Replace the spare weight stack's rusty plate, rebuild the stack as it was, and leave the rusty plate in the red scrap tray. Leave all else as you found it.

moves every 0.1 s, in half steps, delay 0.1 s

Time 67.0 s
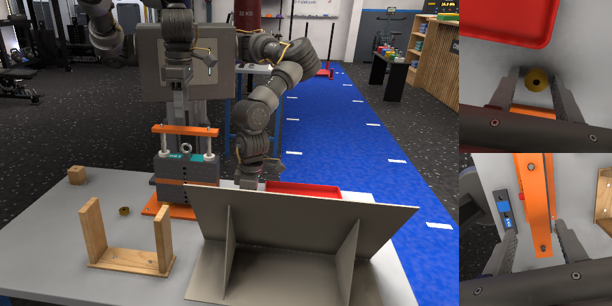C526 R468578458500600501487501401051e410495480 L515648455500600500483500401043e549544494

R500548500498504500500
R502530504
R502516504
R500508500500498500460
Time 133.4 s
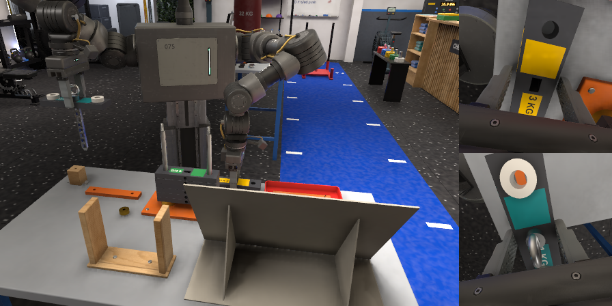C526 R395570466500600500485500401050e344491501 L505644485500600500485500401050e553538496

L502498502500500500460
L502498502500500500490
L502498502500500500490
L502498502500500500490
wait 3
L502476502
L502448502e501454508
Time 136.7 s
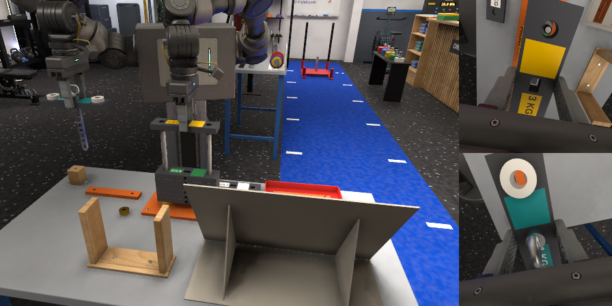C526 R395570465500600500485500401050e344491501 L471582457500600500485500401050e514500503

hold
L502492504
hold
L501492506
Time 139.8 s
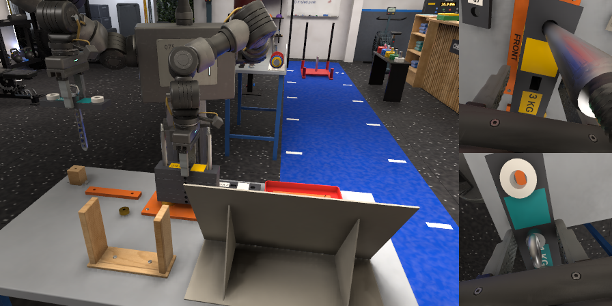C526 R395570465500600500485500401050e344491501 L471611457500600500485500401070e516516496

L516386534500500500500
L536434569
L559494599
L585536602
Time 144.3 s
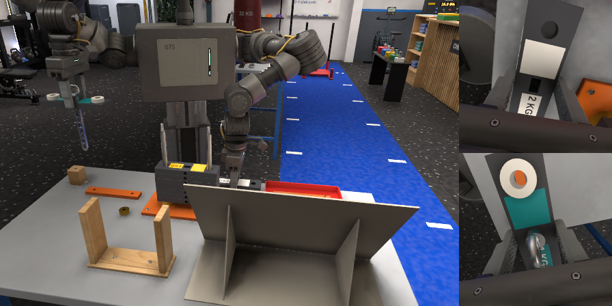C526 R395570465500600500485500401050e344491501 L505640484500600500485500401050e553534496

L500370504
L500372504
L498378502
L496378498e502412538
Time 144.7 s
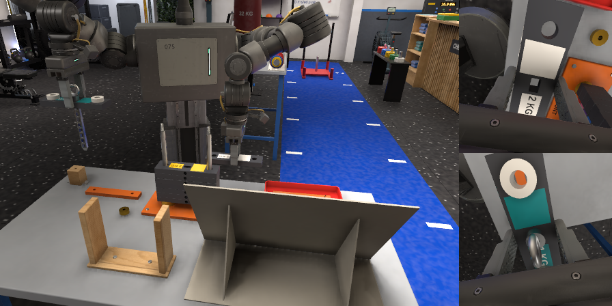C526 R395570466500600500485500401050e344491501 L504616485500600500485500401050e556517502

L491380493e492416537
L481382488e482424534
L466386478e467432526
L455394467e452440519
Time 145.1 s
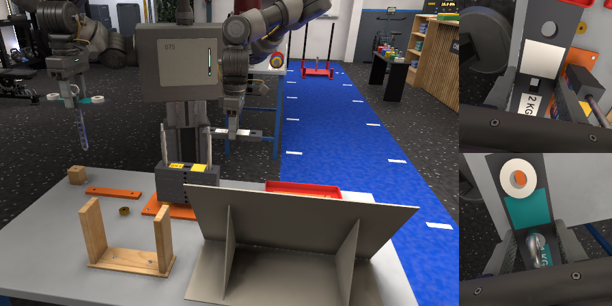C526 R395570466500600500485500401050e344491501 L501594482500600500485500401050e553501509

L443408455498500500500e433452508
L432424446e416464498
L420444441e400480491
L415458436e391492488
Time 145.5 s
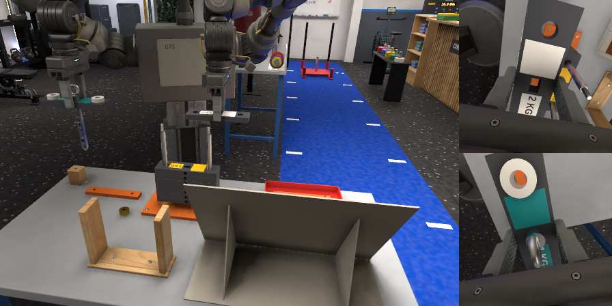C526 R395570465500600500485500401050e344491501 L488579471500600500485500401050e536494508

L415476436e387506485
L420486439e389514487
L443502455e419520489
L469514474e453520489
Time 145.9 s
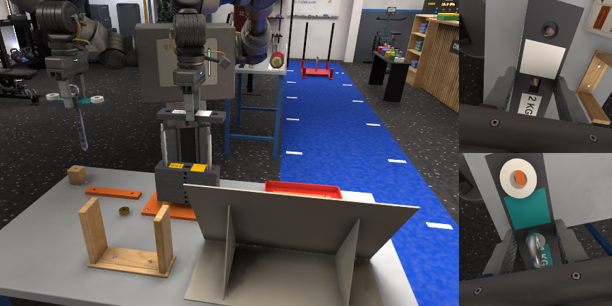C526 R395570465500600500485500401050e344491501 L472577458500600500485500401050e515497505

L491522493e485518488
L502522500e501514490
L504512504e505508494
Le504500500
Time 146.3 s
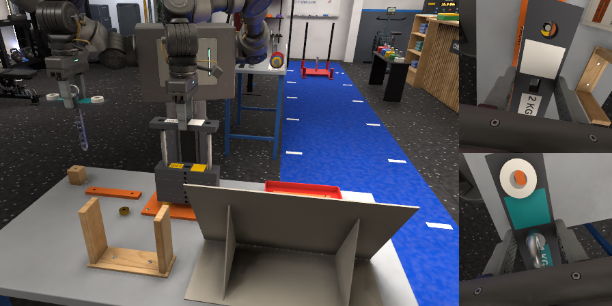C526 R395570465500600500485500401050e344491501 L471582457500600500485500401050e513500503

hold
hold
hold
hold
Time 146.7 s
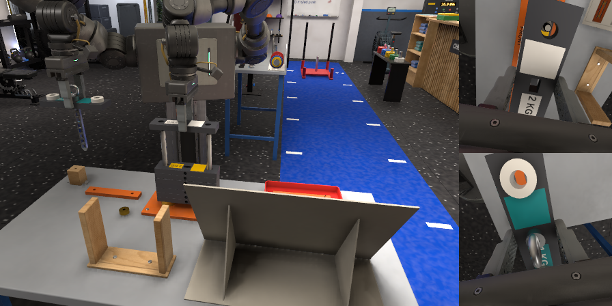C526 R395570465500600500485500401050e344491501 L470582457500600500485500401050e514500503

hold
L503492506
hold
hold
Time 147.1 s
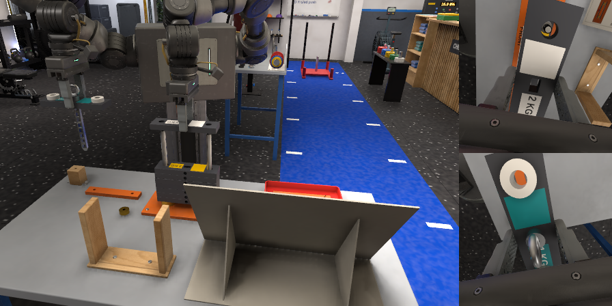C526 R395570465500600500485500401050e344491501 L471582457500600500485500401050e514500503

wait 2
L502502504
L502514504
L502524504
L502528504
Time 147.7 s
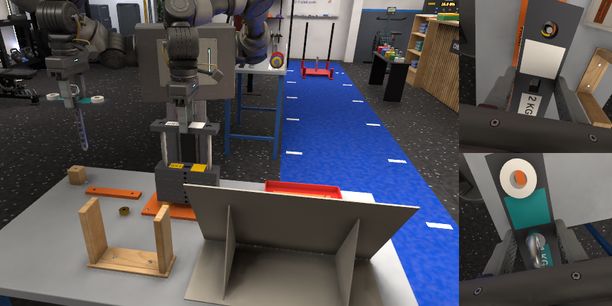C526 R395570466500600500485500401050e344491501 L471585457500600500485500401050e515502502

L502546504
L502562504
L502576504e505548476
L502576504e502548478
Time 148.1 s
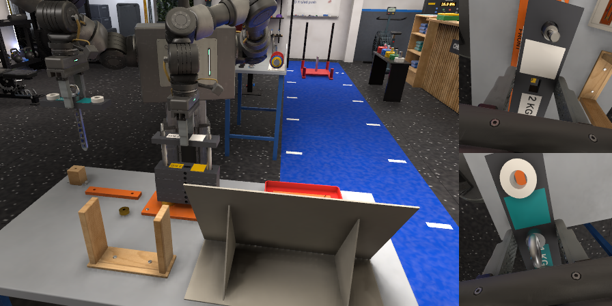C526 R395570466500600500485500401050e344491501 L471595457500600500485500401050e516508499

L502562504e502538484
L502544504e501530488
L501526506e499520492
L501516506e499514494
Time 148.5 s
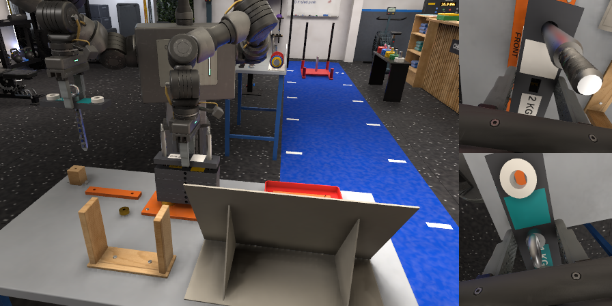C526 R395570465500600500485500401050e344491501 L471610457500600500485500401050e516518495

L500506504e498506498
hold
hold
hold
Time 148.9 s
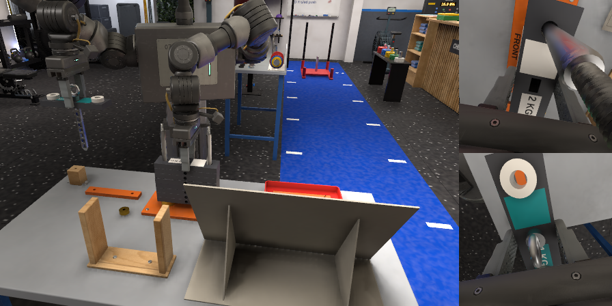C526 R395570466500600500485500401050e344491501 L471612457500600500485500401050e516519495

L502502504500500500515
L502500504
hold
R506492499 L502490500
R536492486 L502456500
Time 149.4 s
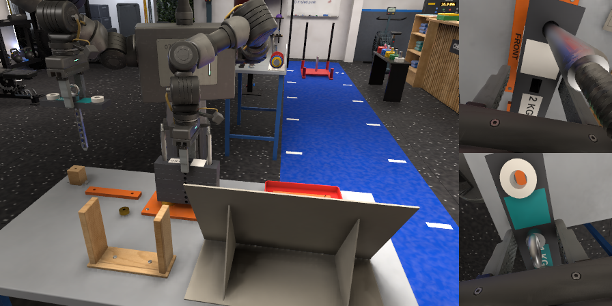C526 R395570466500600500485500401050e344491500 L471612457500600500485500401065e516518495

R570490470 L502416502e501442522
R598490457 L508384501500504502500e500420534
R608490452 L520370498500512502474
R610492452e608490456 L547378491498536500500
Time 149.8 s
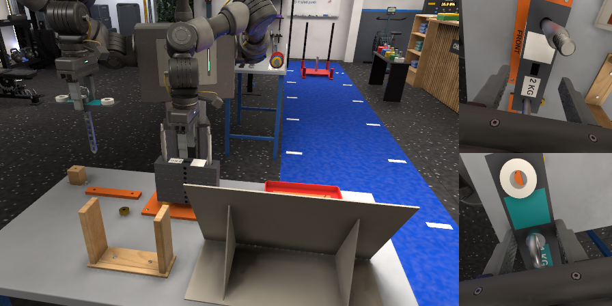C526 R408570459500600500485500401050e360489492 L471595457500600500483500401065e516505501

R610492450e611492460 L576398483496560500500
R610492454e614496467 L606448474494582499500
R613490461e614500473 L626496470492596499500
R620490473e613502481 L634534469492602497500
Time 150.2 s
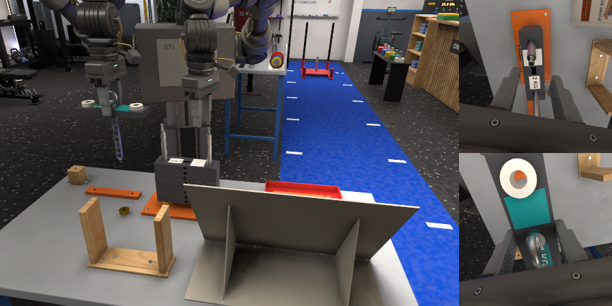C526 R430570449500600500485500401050e382488484 L487579453499600497443497418039e527494507

R622492490e610504488 L628554468493600495500e589528494
R615492513e599502497 L614572473493592495500e591560480
R609492531e590502506 L603586476493584493500e591576476
R596490545e573498510 L587600480493572493500e577582479
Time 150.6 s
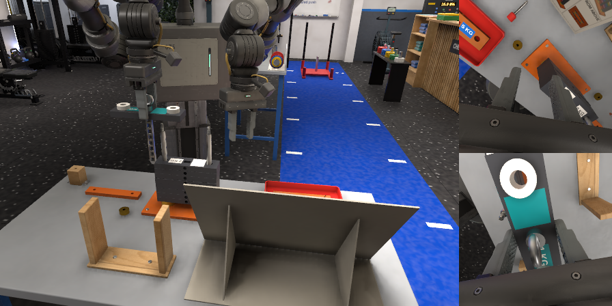C526 R454570448500600500485500401050e403490483 L513591446498600493404496472039e545503505

R580492553e561498511 L574614482493560493500e565592477
R554498542e537500508 L554622488494544495500e551600476
R531504528e522504502 L537628492496530498500
R511504511e508502501 L519618496498518498500
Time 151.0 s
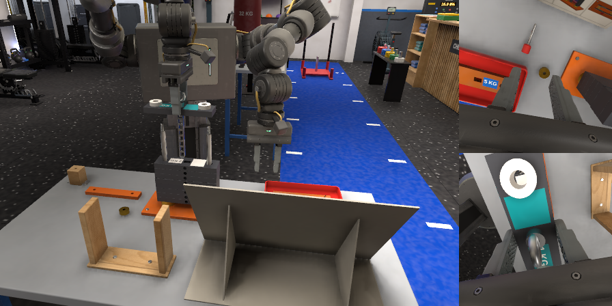C526 R469571456500600500485500401050e412490484 L527614443498599490400499510039e556522500

Re502498500 L506602499e510582483
L500572500e509568489
L500548504498500500500
R499490506 L500520502
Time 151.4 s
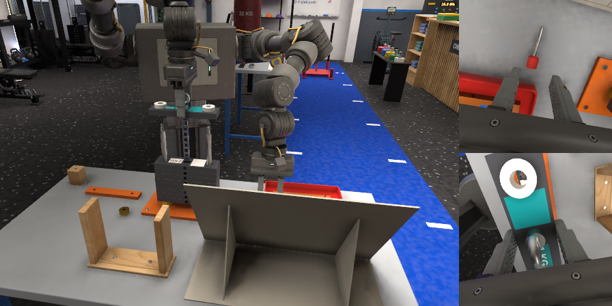C526 R470572457500600500485500401050e412491484 L528632442498599490401500515039e557534498

hold
hold
L498498502
hold
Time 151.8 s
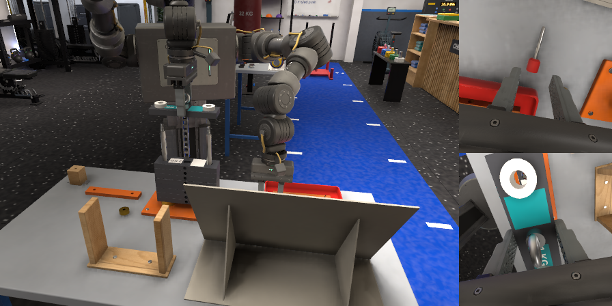C526 R470572457500600500485500401050e412491484 L528635443498599489401500515039e557536497

hold
hold
L498498502
hold
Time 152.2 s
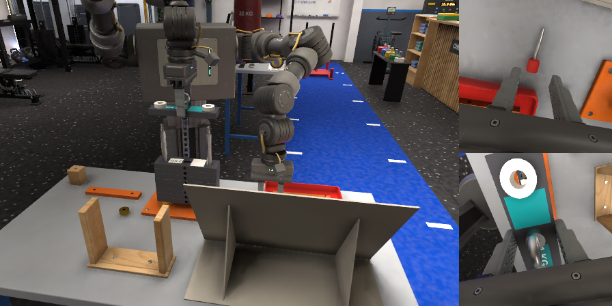C526 R470572457500600500485500401050e412491484 L528635443498599489401500515039e557536497

hold
hold
hold
R500504504 L504522500500504500500
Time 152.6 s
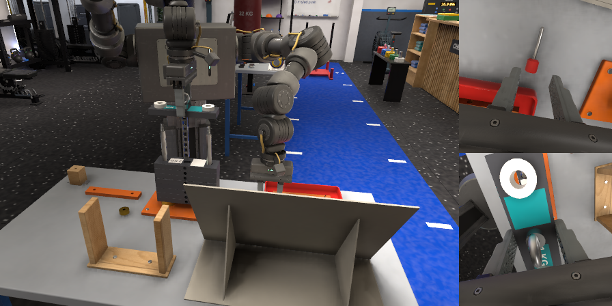C526 R470572457500600500485500401050e412491484 L528635442498599489401500515039e557536497

R500516504 L506546501500506500500
R500524502 L506552503
R500524500 L504540502500502500500
R500526502e501514490 L502528502
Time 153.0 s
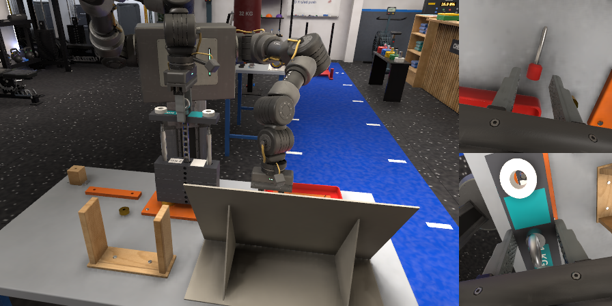C526 R470578457500600500485500401050e412494481 L529644442498599490402500518039e556542496

R499526506e501514490 L502520504
R500524504e501514490 L500510502
R500524504e501514490 L500506502498500500476
R498526502e501516490
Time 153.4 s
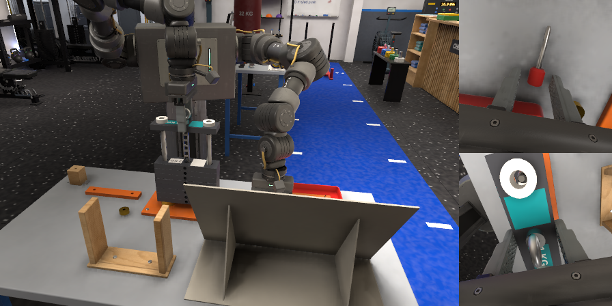C526 R470584457500600500485500401050e412497479 L529647442498599489402500518039e556545496

R500526502e501516490
R500526502e503516490
R500524504e503516490 L498498502
R500528504e503518490
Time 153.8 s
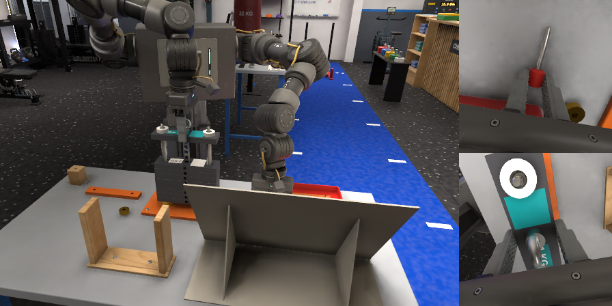C526 R470592457500600500485500401050e413502476 L529647442498599489402500518019e556545496

R500534504e503522488
R500538502e505524489 L500498500500500500496
R500540502e505524489
R500538502e505524489
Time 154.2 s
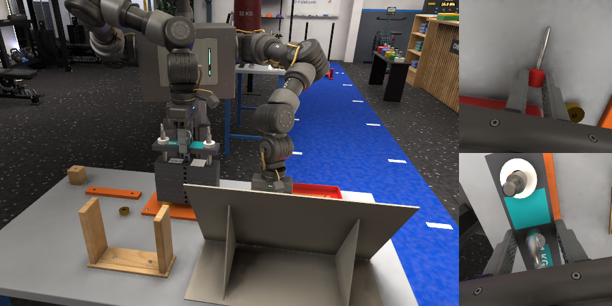C526 R470600457500600500485500401050e413506474 L529647442498599489402500518019e556545496

R498532504e505522491
R500526504e505518493
R500518504e505514494
R500506502e502508496
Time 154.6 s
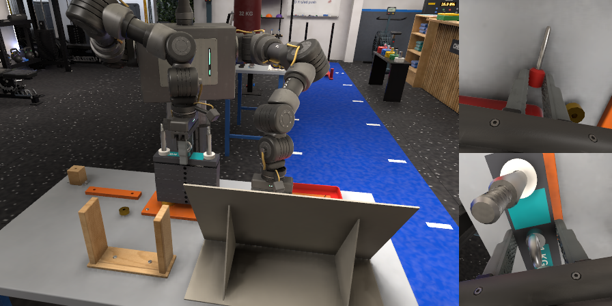C526 R470608457500600500485500401050e414511472 L529647442498599489402500518019e556545496

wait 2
L500500502
hold
R500502502500500500515 L500486502
L500464502
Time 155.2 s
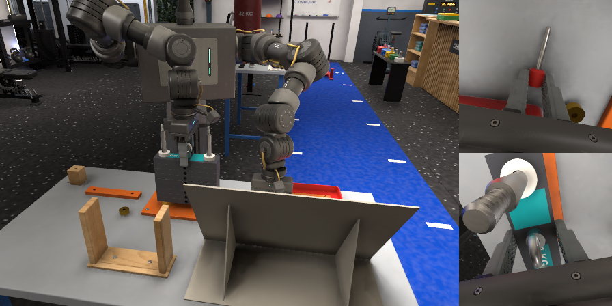C526 R470608457500600500485500401054e414512471 L529647443498599489402500518019e556545496

R500500502 L494434513
L486412537
R498476502e499478510 L474414566498500502500
R498440502 L461438594496500502500e541440531
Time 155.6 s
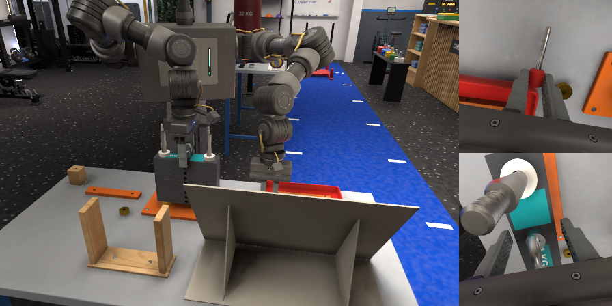C526 R470608457500600500485500401065e414512471 L527634447498599488402500518019e559537498

R483412506500500500486 L447464611496498502500
R456408513 L435476613494498501500
R423442521 L418480603494498501500
R394494526 L401482589496498502500
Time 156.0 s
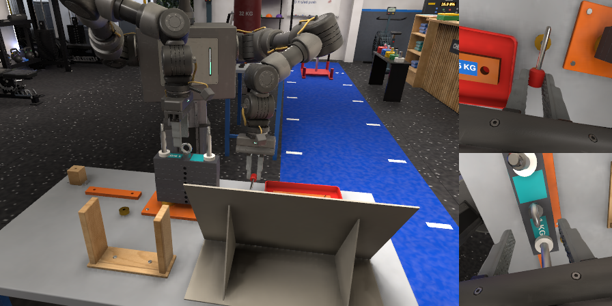C526 R462591460500600499485499401051e404500476 L514626470497598483401500517019e564527503

R380536531e390508492 L387482572496498502500e417476470
R376554530e390518494 L379484555496500502500
R378556532 L377484540494500501500
R377556534 L378484530494498501500
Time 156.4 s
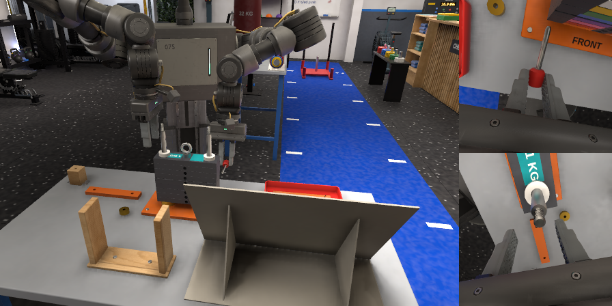C526 R438600466500600500485500401051e382503474 L491622482496598479401500516019e545522496

R382558533 L397486517
R382562533 L421490501
R392574530 L451494486498500502500
R411588524e418584499 L476498477
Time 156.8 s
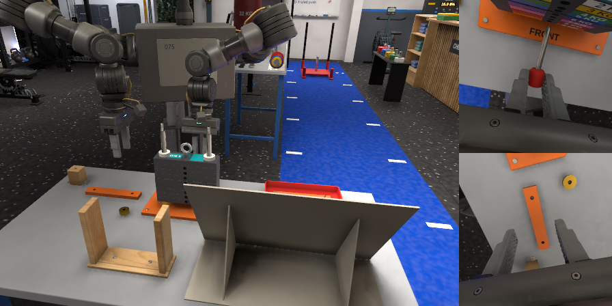C526 R414613472501600500485500401051e361513475 L474620483496597477401500515019e529522494

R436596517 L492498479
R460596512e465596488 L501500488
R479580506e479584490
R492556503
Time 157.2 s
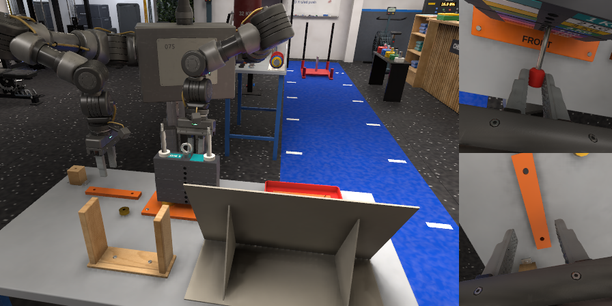C526 R405630475500600500485500401051e353527474 L473620480496597476401499515019e528522494

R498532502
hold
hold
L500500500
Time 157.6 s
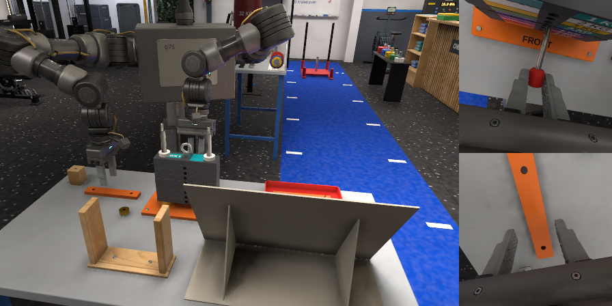C526 R404636475500600500485500401051e352536472 L473620480496597476401499515019e528522494

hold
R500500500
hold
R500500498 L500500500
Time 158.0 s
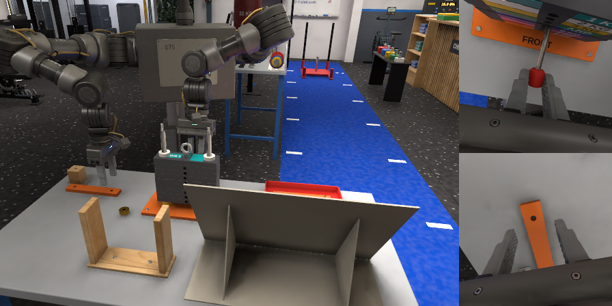C526 R404636475500600500485500401051e352536472 L473620480496597476401499515019e528522494

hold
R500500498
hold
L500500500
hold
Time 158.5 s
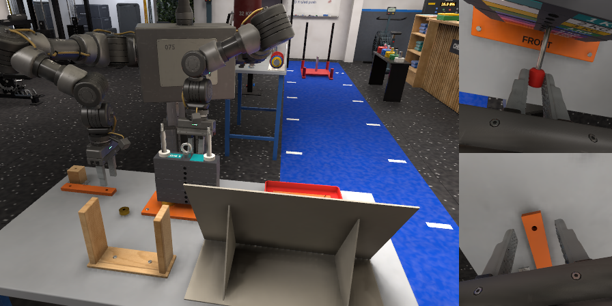C526 R404636474500600500485500401051e352536472 L473620480496597476401499515019e528522494

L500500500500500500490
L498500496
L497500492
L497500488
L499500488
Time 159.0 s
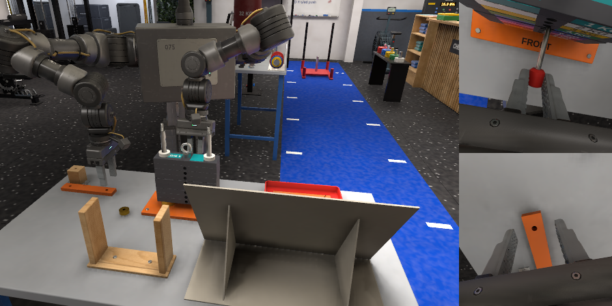C526 R404636474500600500485500401051e352536472 L473620479496597476401500515018e528522494

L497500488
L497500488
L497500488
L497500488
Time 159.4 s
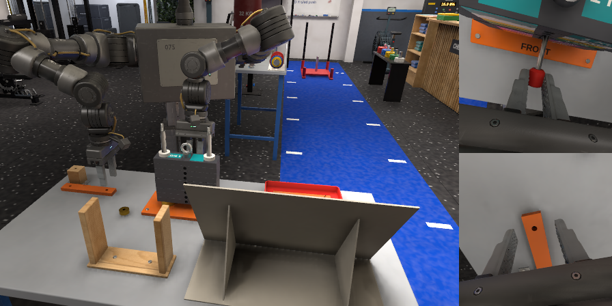C526 R404636474500600500485500401051e352536472 L472620476496597477401499515018e528523493

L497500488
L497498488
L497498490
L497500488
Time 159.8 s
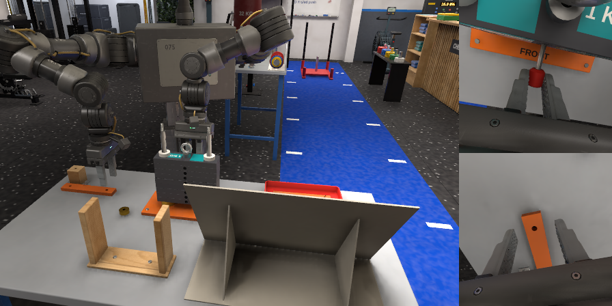C526 R404636474500600500485500401051e352536472 L472620474496597477401499515018e528523493

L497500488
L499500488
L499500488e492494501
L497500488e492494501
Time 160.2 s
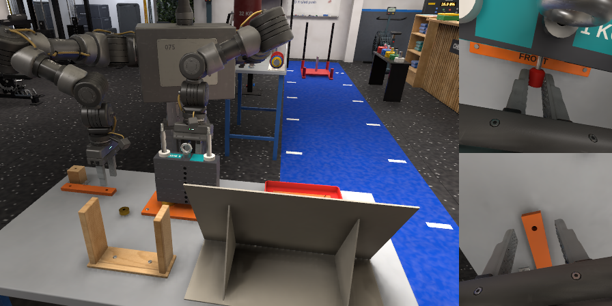C526 R404636474500600500485500401051e352536472 L472621471496597476401499515018e527523493

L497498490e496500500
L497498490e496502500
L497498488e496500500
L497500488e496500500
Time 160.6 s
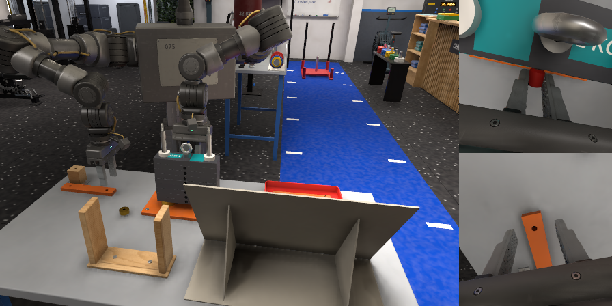C526 R404636474500600500485500401051e352536472 L471620469496597476401500515018e526523493

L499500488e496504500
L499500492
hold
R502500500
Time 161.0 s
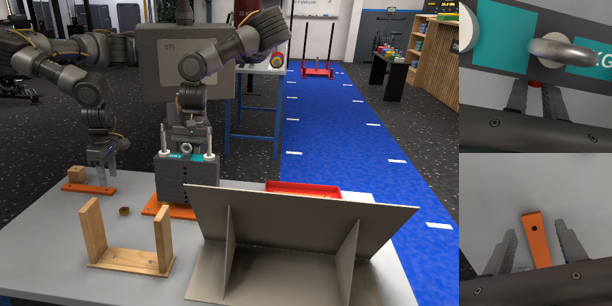C526 R404636474500600500485500401051e352536472 L471620467496597477401499515018e526523493

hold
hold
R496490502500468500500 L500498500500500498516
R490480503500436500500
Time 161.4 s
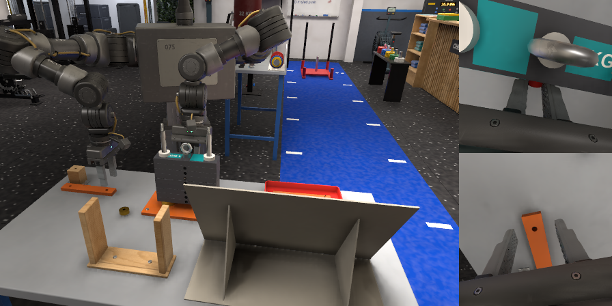C526 R404635475500600500492500400051e352536472 L471620467496597477401500515018e526523493

R485472504500412500500 L500496502
R485470504500402500500e482476514 L500492504
R485468504500398500500e480472516 L504466521
R485468504500394500500e482474516 L516442540500494502515
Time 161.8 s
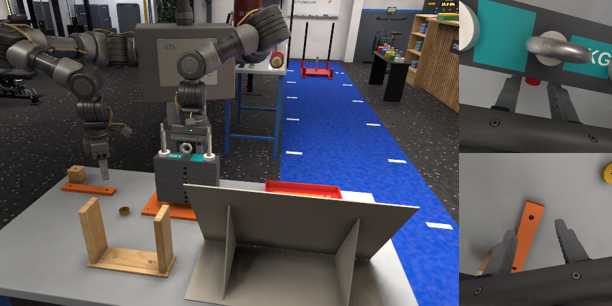C526 R401630475500600500554500416051e348531475 L471618468497597477401500515034e526521494

R485466506500394500500e478478518 L556440553505464507500
R485466506500396500500e482480518 L599460553513432514500
R485468504500396502500e484480516 L626478539518408516500
R488468503500396502500e482484516 L631488517520400516500
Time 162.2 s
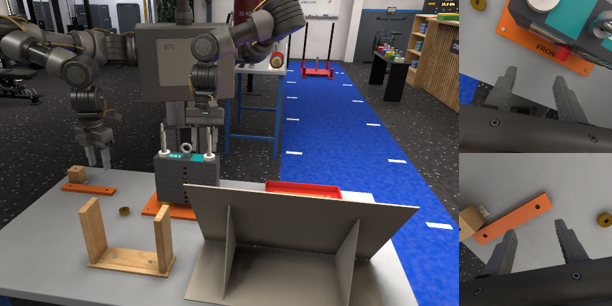C526 R398623476500600500596500473051e344527479 L487608478497598481403493476049e543515499

R488468503500394500500e478480520 L621492482521392512500
R483468504500394500500 L603496447519390510500
R481468504500394500500 L579502410519392506500
R481470504500396500500 L560520394518402502500e486530482
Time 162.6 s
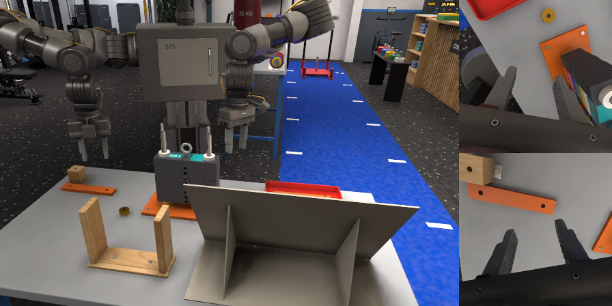C526 R395617477500600500593500536051e341524482 L506607472498600492438492422049e558517503

R484470502500394500500 L545562406512422499500e465546470
R483476504500396500500 L529602437506448499500
R487506505500404500500e489504509 L513614471502476498500
R489542505500414500500 L505604491
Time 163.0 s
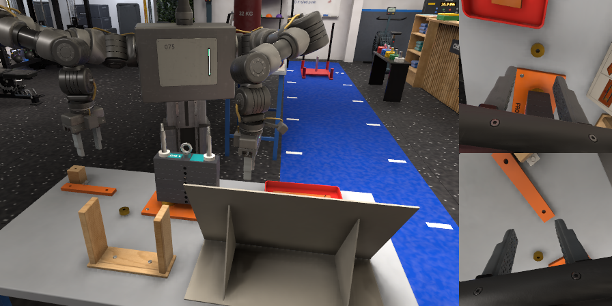C526 R392613478500600500539500592051e336522486 L515624456500600501483501401049e553531497

R492582503500446502500 L500578498498500500500
R496604500500476500500 L498552500
R498614500 L498528498
R500608500 L498510500
